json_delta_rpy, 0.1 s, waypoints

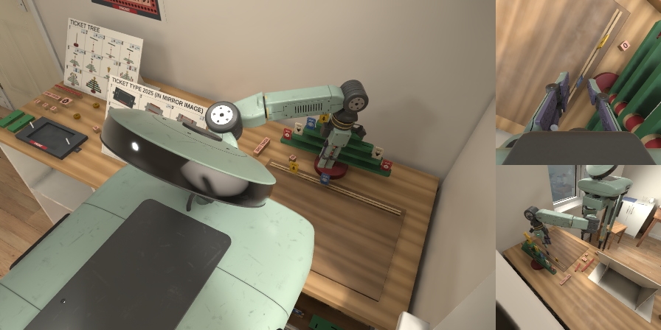R 705 -65 145, -9 15 -99, 87 49 -1, 32. Base. Camera -133 -242 986, 60 33 -73, 48 -88 0

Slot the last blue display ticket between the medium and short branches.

{"arm": {"position": {"x": 3.7, "y": -4.8, "z": -13.0}, "rotation": {"roll": 0.0, "pitch": 0.0, "yaw": -9.5}}, "base": {"forward": 0.1, "left": 0.0, "turn_left": 0.0}}
